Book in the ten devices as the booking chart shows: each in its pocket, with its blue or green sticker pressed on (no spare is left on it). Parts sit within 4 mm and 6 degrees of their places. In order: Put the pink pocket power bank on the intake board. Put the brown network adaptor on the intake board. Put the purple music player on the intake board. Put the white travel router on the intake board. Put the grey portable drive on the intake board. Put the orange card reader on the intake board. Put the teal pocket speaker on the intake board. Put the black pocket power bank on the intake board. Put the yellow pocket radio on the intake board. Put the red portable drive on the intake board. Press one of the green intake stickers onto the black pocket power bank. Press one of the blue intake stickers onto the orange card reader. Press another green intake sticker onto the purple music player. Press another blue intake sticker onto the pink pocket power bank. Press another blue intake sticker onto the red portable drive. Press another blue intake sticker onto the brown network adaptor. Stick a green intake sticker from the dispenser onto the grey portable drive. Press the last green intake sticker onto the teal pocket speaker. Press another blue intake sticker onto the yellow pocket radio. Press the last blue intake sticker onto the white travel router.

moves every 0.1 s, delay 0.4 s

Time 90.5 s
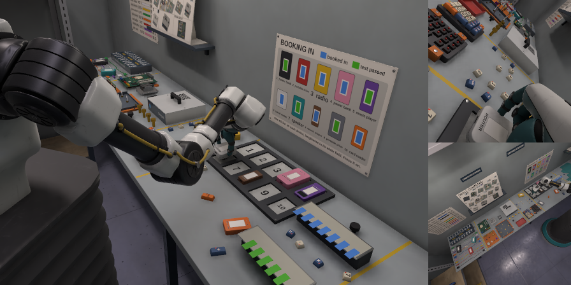C529 R512646502502599516448487584032t518516624i517580625m506545562r490543556l478541551e481601410

R499499497
R498499496499500501500t503544484
R499499497498500502500
R500499498497499504500
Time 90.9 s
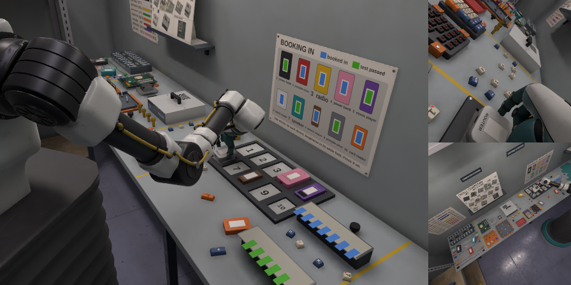C529 R511649502502599516448487584032t519516624i517580625m506545562r490543556l478541551e481602410

R500500500496499504500
R500501500494500503500
R499502502493500500500t502543485
R498503502492500497500
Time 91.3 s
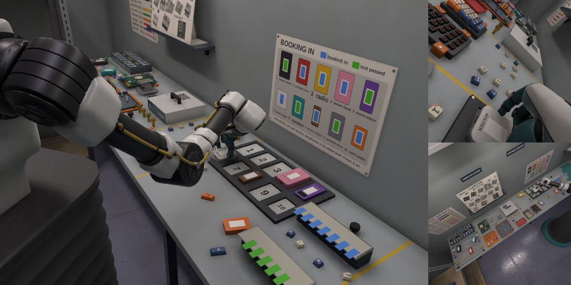C529 R511649501500599515448487585032t518516624i517580625m506545562r490543556l478541551e481602409

R497503503492500496500
R497503502494500496500
R497502501
R498500500499500499500
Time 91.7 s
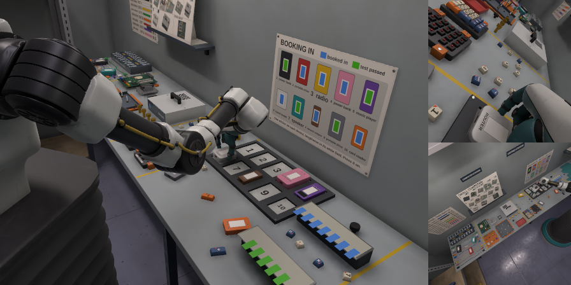C529 R512649502497600507448493585031t518516624i517580625m506545562r490543556l478541551e482597414

hold
hold
Rt502533491i503463489
Rt500512499i500487499
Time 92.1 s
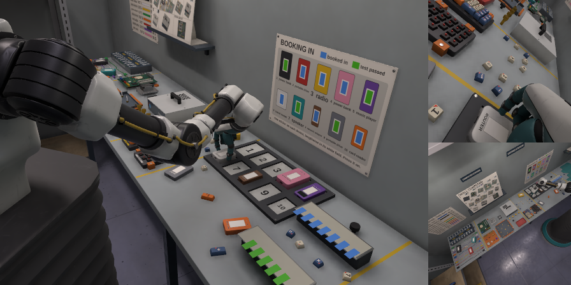C529 R511651502501600499448501585031t517516624i517580625m506545562r490543556l478541551e480595419

Rt500499500i500501500
Rt500498500i500504500
Rt501496499i501505500
Rt499486499i500513500m500499505r500498504l500499502
Rt498489500i499510500m500498507r500499503l501498505
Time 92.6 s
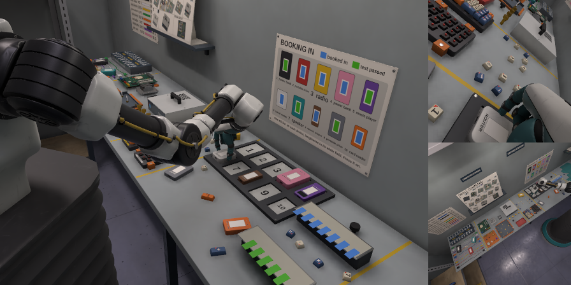C529 R511651502501600499448501585033t517514625i516580625m506545562r490543556l478541551e480595419

Rt498494500i499503500m500498508r500498507l500499504
R499496499t499501500i499497500m500500506r500500504
R499486499t499502500m500501505r500500504l500500502
R498473499r500500502
